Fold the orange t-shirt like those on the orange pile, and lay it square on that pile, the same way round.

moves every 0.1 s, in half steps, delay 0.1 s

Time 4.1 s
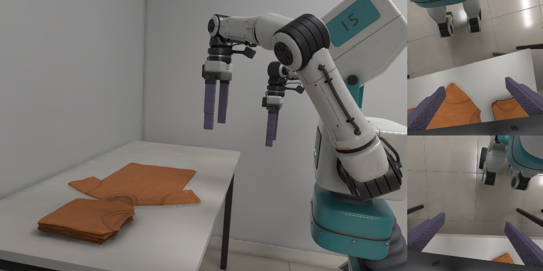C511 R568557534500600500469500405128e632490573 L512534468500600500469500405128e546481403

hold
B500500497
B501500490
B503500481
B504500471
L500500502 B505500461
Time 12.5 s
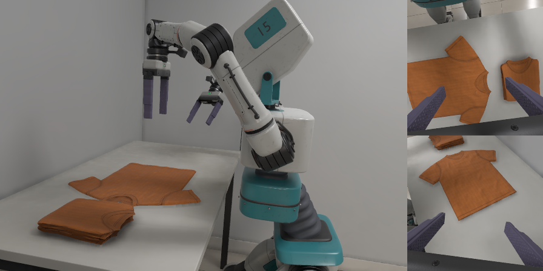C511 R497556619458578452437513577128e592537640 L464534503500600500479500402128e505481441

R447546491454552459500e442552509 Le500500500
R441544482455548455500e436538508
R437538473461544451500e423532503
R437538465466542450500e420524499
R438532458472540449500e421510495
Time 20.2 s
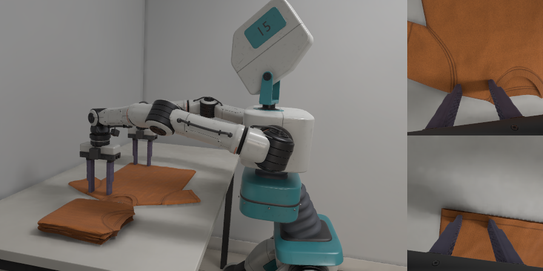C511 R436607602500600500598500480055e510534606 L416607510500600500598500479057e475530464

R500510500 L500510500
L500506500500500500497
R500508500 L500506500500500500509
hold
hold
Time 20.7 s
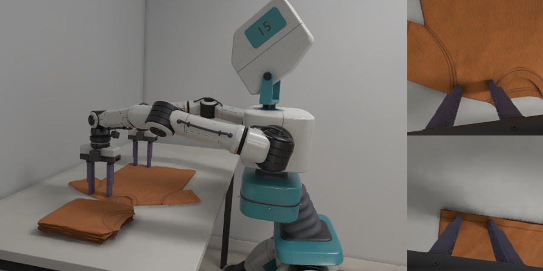C511 R436608602500600500598500480055e510535607 L416608510500600500598500479056e475530464

hold
hold
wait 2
R500506500500500500494 L500506500500500500492
R500504500500500500490 L500506500500500500490
L500504500500500500490
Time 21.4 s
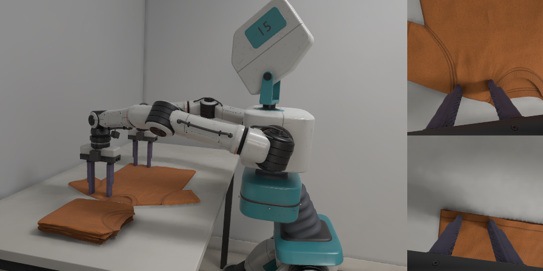C511 R436608602500600500598500480055e510535607 L416608510500600500598500479056e475530464

L500504500500500500490
R500506500500500500497 L498506500500500500497
hold
hold
hold
R500506502500500498495 L500504500500500500493
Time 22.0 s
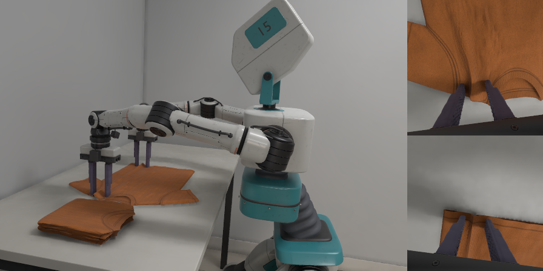C511 R436608602500600500598500480043e511535607 L416608510500600500598500479043e475530464

hold
R500504500500500500500
hold
R500506502500500500493 L498504498500500500495
hold
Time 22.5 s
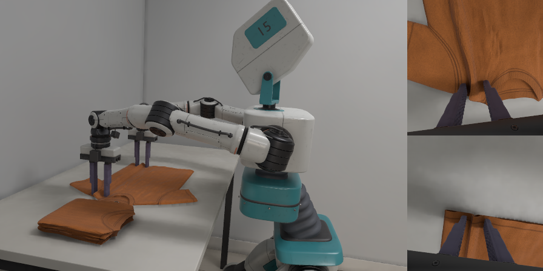C511 R436608602500600500598500480038e511535607 L417608510500600500598500479036e475530463

hold
L500506500
R502506500500500500494 L500506500500500500493
hold
hold
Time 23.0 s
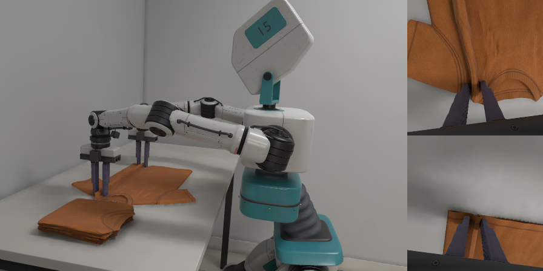C511 R436608602499600500598501480025e511535607 L417608510500600501598500479025e475530463

R500506502500500498500
R500506502500500498494 L498504500498500500494
hold
hold
hold
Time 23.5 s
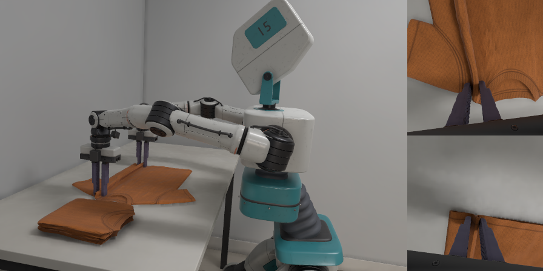C511 R436608602500600500598500480019e511535607 L416608510500600500598500479019e475530464

R500506500500500500494 L500506500500500500494
hold
hold
hold
R500506500500500498495 L500504500500500500495
hold
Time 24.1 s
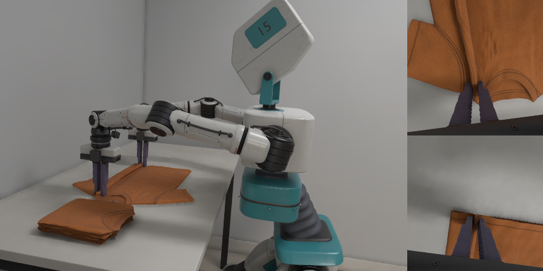C511 R436608602499600500598501480013e511535607 L416608510500600500598500479013e475530464

hold
hold
R502506500500500500495 L500506498500500498495
hold
hold
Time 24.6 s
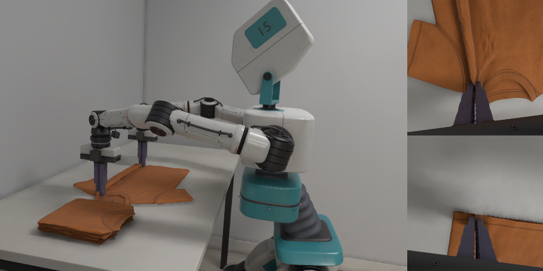C511 R436608602499600500598501480004e511535607 L416608510500600500598500479004e475530464

hold
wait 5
R500496502 L500496500
R500486502 L500486500
R500470500 L500470500
R498458500 L500458500
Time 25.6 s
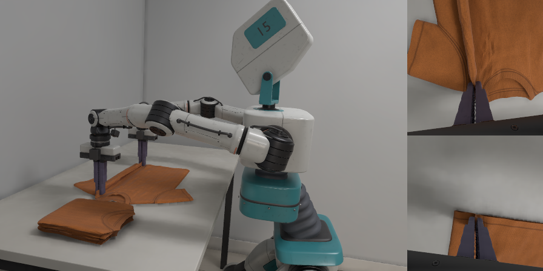C511 R436606603500600500598500480004e511534607 L416606510500600500598500479004e475530464

R498452500500500502500 L500452500500500502500
R498454500501500504500 L498454500501500506500
R498452500502500508500 L498454498502500508500
R498454500502500510500 L497454497502498510500
R498454498503500512500 L496452499503498512500
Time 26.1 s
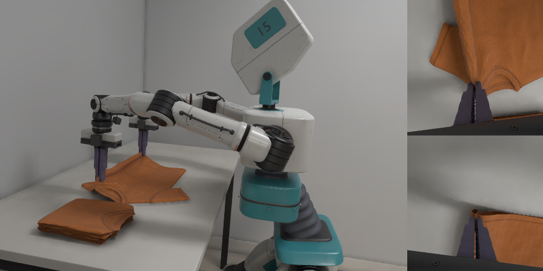C511 R435593602495600501598505480004e513528608 L416593510496600501598504479004e476523461

R496454499503500512500 L496452499503500512500
R496454499503500512500 L497454497503500512500
R498456498502500510500 L497456497503500512500
R497464497502500508500 L498464498502500508500e513470487
R498476498501500506500 L498476498501500506500
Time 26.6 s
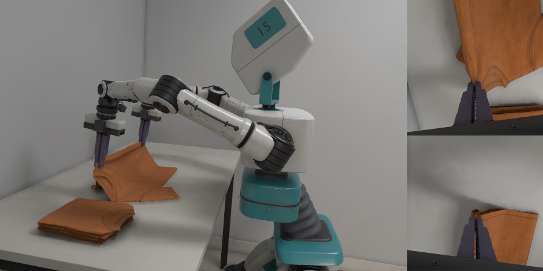C511 R434581602485599503597515480004e518522612 L415581509485599503597516480004e479513455

R498488500 L498490500
hold
L500500500
hold
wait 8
R500490500501500504500 L498490498501500504500
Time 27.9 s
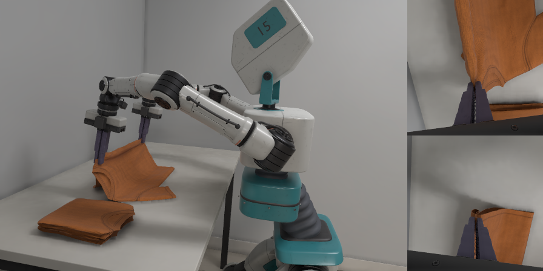C511 R434579602483599503597517480004e519520613 L415579509483598503596517480004e480510454

R498478498502500510500 L498478498502500508500
R496464499503500514500 L496464499503500512500
R492454500503500516500 L492454500503500516500
R490446500504500520500e525472511 L489446498504500520500
R487438499505500521500 L487440499505500523500
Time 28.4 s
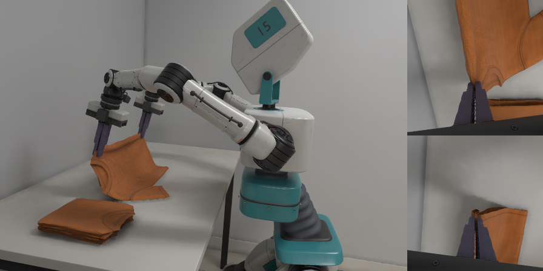C511 R433570602473596505594528481004e523517615 L414570509473596506594527480004e483505451

R487436499505500523500 L487436497505500523500
R485438499505500523500 L485436497505500523500
R484438500505500523500 L484436500505500523500
R484436500505500523500 L484436500505500523500
R482436500503500524500 L482438500505500523500e526470488
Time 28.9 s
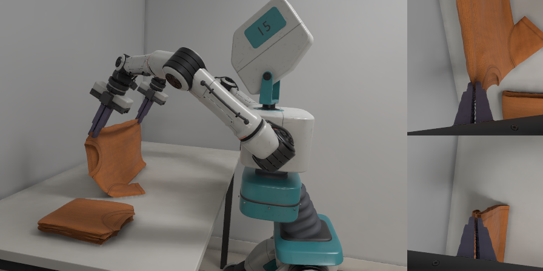C511 R429553601453588510586548483004e530511618 L410553508453588510586548482004e489496444

R480438500504500526500 L480438500505500523500
R476438501506500525500 L478438501506500525500
R474438502506500525500 L473438500506500527500e513488485
R471438500506500527500 L469438501506500525500e505496485
R468440503506502527500 L467438501506500525500e504496491
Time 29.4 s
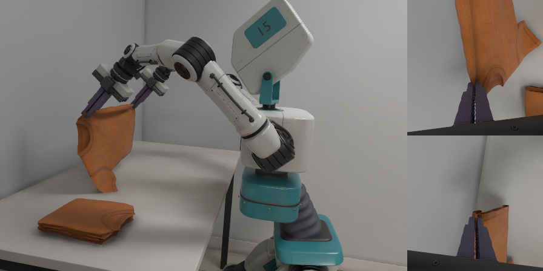C511 R423536601434574513572567485004e534508619 L403536508434574514572568485004e494490440

R470444504505500523500 L470446503505500523500
R474454502504500520500 L474454502505500521500
R478464503503500516500 L478464501503500516500
R484476501503500512500 L484474501503500512500
R492488502 L492486502
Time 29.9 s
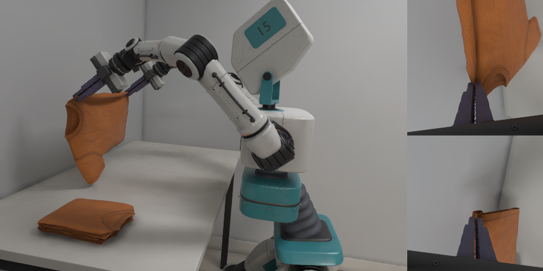C511 R415523602422560516559580488004e534506619 L396523509422560517559580488004e496489439

R498496500
hold
hold
hold
hold
